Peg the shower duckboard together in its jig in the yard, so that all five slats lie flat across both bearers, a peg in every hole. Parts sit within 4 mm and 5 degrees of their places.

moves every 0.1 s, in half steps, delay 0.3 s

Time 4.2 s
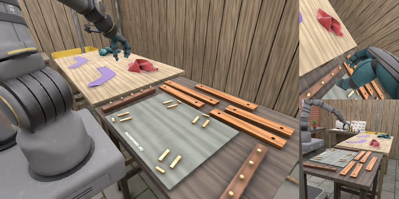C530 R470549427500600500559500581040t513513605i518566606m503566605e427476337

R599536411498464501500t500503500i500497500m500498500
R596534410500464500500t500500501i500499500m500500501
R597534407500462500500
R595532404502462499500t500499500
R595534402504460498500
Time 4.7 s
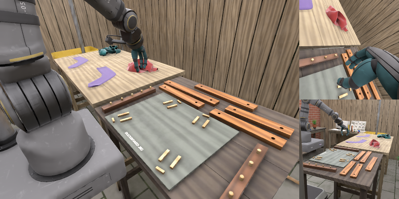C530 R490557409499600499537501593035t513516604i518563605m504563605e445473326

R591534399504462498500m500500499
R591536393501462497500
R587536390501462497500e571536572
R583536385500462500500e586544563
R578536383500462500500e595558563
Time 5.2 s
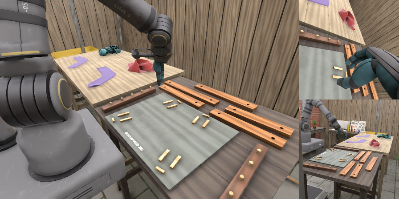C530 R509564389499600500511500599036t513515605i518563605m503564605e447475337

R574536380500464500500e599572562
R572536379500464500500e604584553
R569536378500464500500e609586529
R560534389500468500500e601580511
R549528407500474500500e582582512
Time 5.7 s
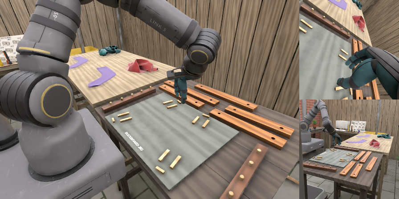C530 R525571365500600500485500599036t513515605i518563605m503564605e463485351

R537522425500480500500e567602529
R532520434498484501500e559648551
R525514452497486499500e546654550
Re527612532
R505504491499494498500
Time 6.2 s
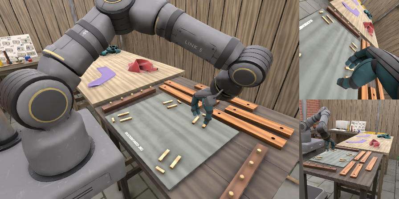C530 R536577345500600501466499594036t513515605i518563605m503564605e482502356

hold
hold
hold
hold
R501496502
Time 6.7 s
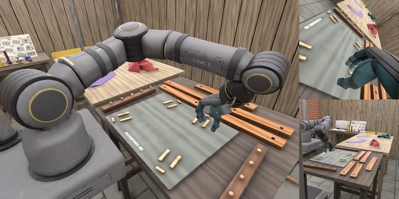C530 R538579340500600500461500592036t513515605i518563605m503564605e488522362

R500486504497500499500
R499474507494500496500e485476506
R498458510490500493500e475460509
R497442512487502490500e464440507
R493428514484504489500e451424504
R490418511483504486500e440410498
R483410505482506484500e430400489
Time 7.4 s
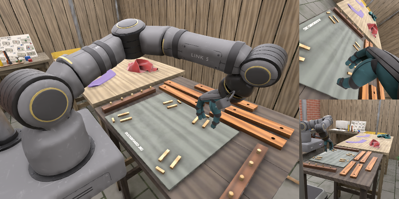C530 R538575341502600497461503592036t513515605i518563605m503564605e486519363

R477406497482506484500e421394478
R472406490482508484500e416392462
R469412479485508485500e412392444
R469422470486508484500e413398425
R470438461489506485500e420406406
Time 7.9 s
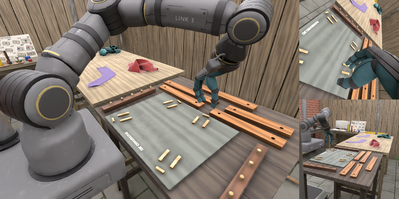C530 R536559343511598485465518592036t513515605i518563605m503564605e474501362

R474456455492504486500e428418390
R479476452495504489500e440430378
R486494454496502491500e457444371
R491512460499498492500e473460368
R497528469499496492500e486474369
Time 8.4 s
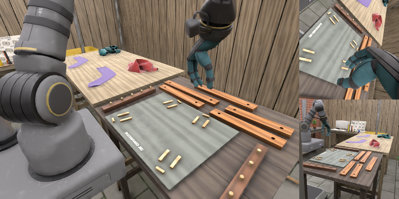C530 R530543336521595476472530591036t513515605i518563605m503564605e456481347

R503540477501494493500
R505548487502492495500
R508550494503490497500
R508546503505490496500e523514413
R508544509505492496500e523516429
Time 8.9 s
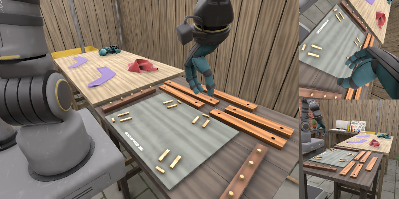C530 R528545328527593475473533591036t513515605i518563605m503564605e450472321

R507536510505494496500e520516446
R504526509e514512463
R502516505502496499500
hold
hold
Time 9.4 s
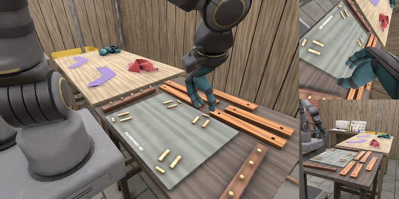C530 R530555329531593479469531590036t513515605i518563605m503564605e454475304

hold
hold
R504498500502500499500
R514490498506498499500
R533478490513496499500e522514475
R553472481520492502500e541524460
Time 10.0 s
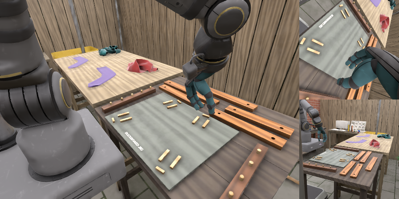C530 R530557329532593480467530590036t513515605i518563605m503564605e456476301

R573476466528488503500e563540450
R584498452530486509500e587558445
R587530440526482515500e608576453
R581570436520480522500e622590471
R569606439512478527500e628602494
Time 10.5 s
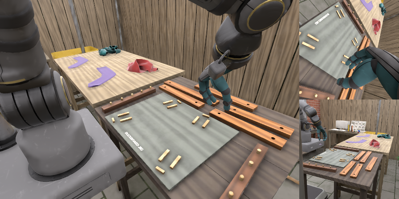C530 R539552326532594493463519591036t513515605i518563605m503564605e461479295

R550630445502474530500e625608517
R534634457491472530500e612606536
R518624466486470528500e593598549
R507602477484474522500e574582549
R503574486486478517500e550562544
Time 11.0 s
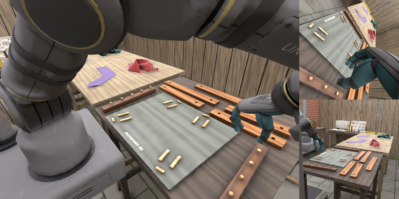C530 R553569314515598508448501585036t513515605i518563605m503564605e485497289

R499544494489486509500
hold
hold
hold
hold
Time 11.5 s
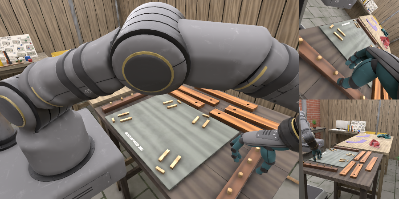C530 R554587310500600501435499576036t513515605i518563605m503564605e499513297

R505512526
R507524551
R510538568
R508542562
R505546541
R503546523
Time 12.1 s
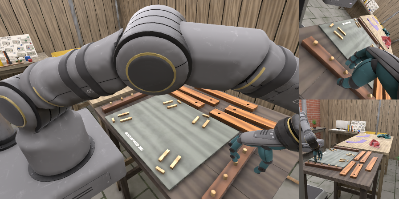C530 R554588313500600500435500576036t513515605i518563605m503564605e500515299

R502546510500502500500
R502544504
R500532500
R500518500500500500500
hold
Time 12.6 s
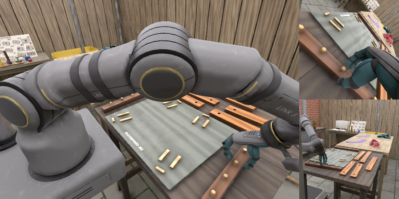C530 R555597322500600500435500576036t513515605i518563605m503564605e503520303

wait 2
Rt500503500i500498500m500498500
Rt500505500i500496500m500496500
Rt500505500i500496500
Rt500505500i500496500m500496500
Rt500505500i500496500m500496500
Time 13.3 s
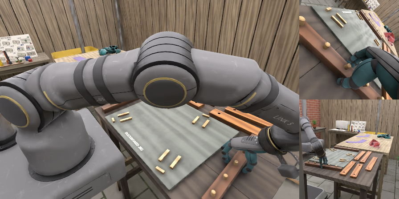C530 R555602322500600500435500576035t513515605i518563605m504563605e504522303

Rt500499500i500501500m500496500
Rt500504499i500498500m500500499
Rt500509498i500496499m500499499
R500494500t501513497i500493498m500498499
R500462500
R501426502m500496499
R500408509500504500500i500493499
R500410520500510500500
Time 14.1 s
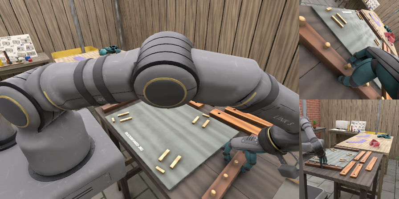C530 R555602322500600500435500576026t513520605i518559605m503560605e504522303

R499434522500522500500
R499458522500534500500
R498478520500544500500
R499488522500548500500
R499492522501550502500
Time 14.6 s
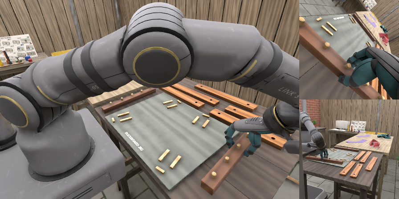C530 R555587324500600500439500579026t513521604i518559605m503560605e501513303

R500494524501550502500
R499496527500548500500
R499498529500548500500
R498498529500548500500
R499498529500548500500
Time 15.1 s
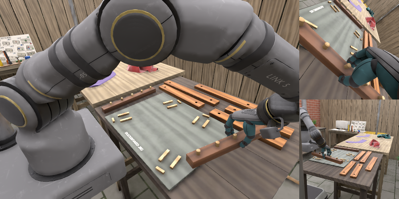C530 R555584328500600500467500595026t513521604i518559605m503560605e496504301

R499498529500548500500
R499498529500548500500
R497500528500550500500
R495500528499550498500
R494500527499548498500
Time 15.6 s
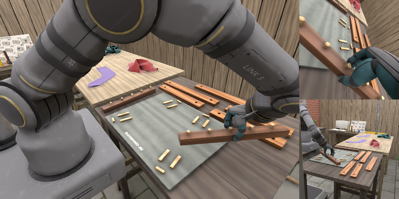C530 R555583334499600500501500600026t513521604i518559605m503560605e491497302

R493498525500548500500
R493498523500548500500
R490498522500548500500
R488498523500548500500
R487500521500548500500
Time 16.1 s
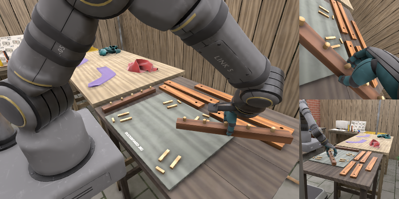C530 R554584340500600500535501594026t513521604i518559605m503560605e486491304

R486498519499548498500
R485498515498548496500
R483498516499548494500
R480500515499548494500
R480500513499548494500
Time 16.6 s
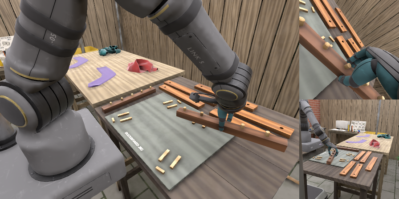C530 R552583344499600500564500577026t513521604i518559605m503560605e481485308

R479500511499548494500
R476500510499548492500
R475500509499548492500
R474498509497548493500
R473498508499548492500e491494515
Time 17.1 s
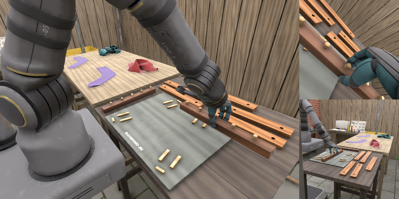C530 R549583347503600499586498551026t513521604i518559605m503560605e475482310

R471500508499548492500
R470500507499548492500
R469500505497548493500
R469500505497548493500
R469500503497548493500
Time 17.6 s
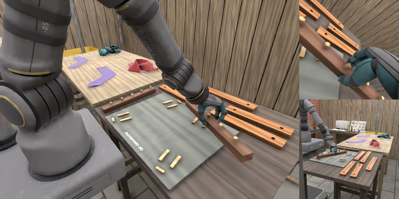C530 R544583349508600496598493519026t513521604i518559605m503559605e473480311

R469500505499546492500
R469500505499548492500
R471500504499548494500
R473500503499548494500
R475502502499548494500
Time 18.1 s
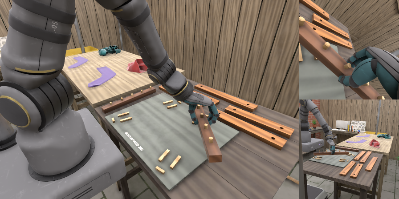C530 R537584350511599491598487485026t513521604i518559605m503559605e474480316

R475504502497548493500e533524521
R477506501497546493500
R475512502498540495500
R473520503498532495500
R477538503498520496500
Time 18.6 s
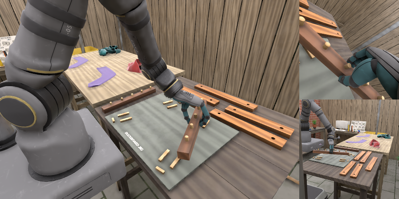C530 R532584350513598487587482453025t513521604i518559605m503559605e478483321

R487548501499510498500
R494542501
hold
hold
Rt502510498i499492498
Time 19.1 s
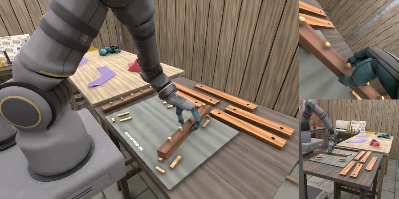C530 R527589351513598483574479437025t513521604i518559605m503559605e485489325

hold
hold
R500510500
R500520500501502497500
R501526502
